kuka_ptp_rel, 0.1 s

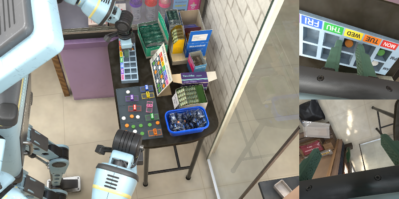R joints 73 39 -67 116 70 -102 70, 400 -164 949, 0 0 -100, 0 100 0, 110. L joints 52 64 -69 78 74 -59 20, 401 506 735, 1 0 -100, -10 99 0, 26. Torso joints 491. Base. Camera 415 -580 2066, 5 52 -85, 100 -6 2

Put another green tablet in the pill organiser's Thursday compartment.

L: PTP_REL {A1 0.22, A2 0.43, A3 0.12, A4 0.96, A5 -0.11, A6 -0.51, A7 0.55}
